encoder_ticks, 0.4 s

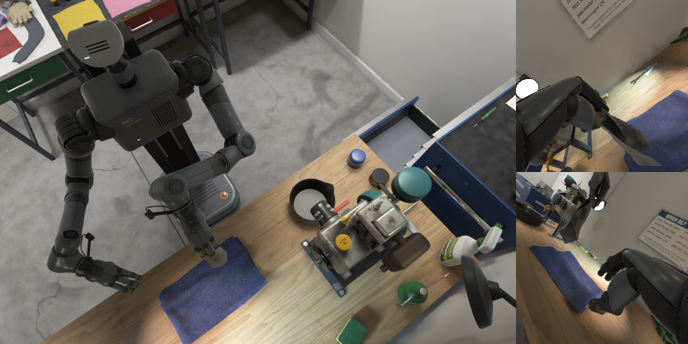R joints -10 25 24 124 76 -68 -39, 500 -333 963, 40 31 -86, 70 51 50, 50, tips 17 14 124, 27 80 125, 6 81 125, -16 80 121. L joints 56 12 -45 103 5 -102 61, 596 -62 1114, 26 1 -96, -96 -2 -26, 0, tips 16 -48 119, 24 -57 125, 6 -57 124, -13 -51 121. Torso joints 675. Base. Camera 844 19 2045, -36 18 -91, 54 84 -5
1931,2336,2320,3459,2909,1275,1602,50,17,14,124,27,80,125,6,81,125,-16,80,121,2683,2181,1532,3217,2101,890,2745,0,16,-48,119,24,-57,125,6,-57,124,-13,-51,121,675,0,0,2048

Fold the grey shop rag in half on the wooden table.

1931,2336,2321,3459,2909,1275,1602,50,17,14,124,27,79,125,6,81,125,-16,80,121,2684,2181,1532,3217,2101,890,2745,0,21,-70,107,22,-36,115,6,-47,120,-13,-50,121,675,0,0,2048
